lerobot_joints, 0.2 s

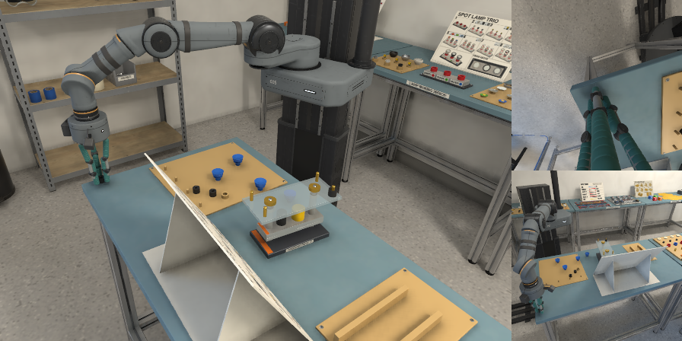R joints 12 24 79 44 -18 66 30, 625 -323 15, 1 0 -100, -99 -11 -1, 19. Torso joints 870. Base. Camera 1168 622 678, -69 -48 -54, -58 81 2
{"j1.pos": 11.9, "j2.pos": 23.5, "j3.pos": 79.5, "j4.pos": 44.0, "j5.pos": -17.6, "j6.pos": 66.1, "j7.pos": 30.2, "grip.pos": 15, "t1.pos": 870.3, "forward.pos": 0.0, "left.pos": 0.0, "turn_left.pos": 0.0}

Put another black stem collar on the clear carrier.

{"j1.pos": 11.3, "j2.pos": 24.3, "j3.pos": 75.2, "j4.pos": 46.5, "j5.pos": -18.4, "j6.pos": 68.4, "j7.pos": 29.3, "grip.pos": 10, "t1.pos": 870.4, "forward.pos": 0.0, "left.pos": 0.0, "turn_left.pos": 0.0}
